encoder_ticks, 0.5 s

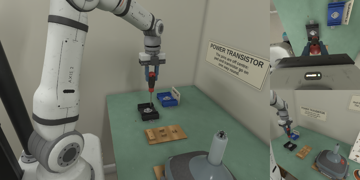R joints -39 14 102 0 64 -49, 439 301 960, 0 -1 -100, 100 -3 0, 31. Torso joints 363. Camera 189 -386 1285, 21 86 -47, 97 -24 -1
1609,2211,3206,2044,2777,1486,31,363

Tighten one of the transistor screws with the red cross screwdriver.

1608,2209,3210,2043,2773,811,22,363
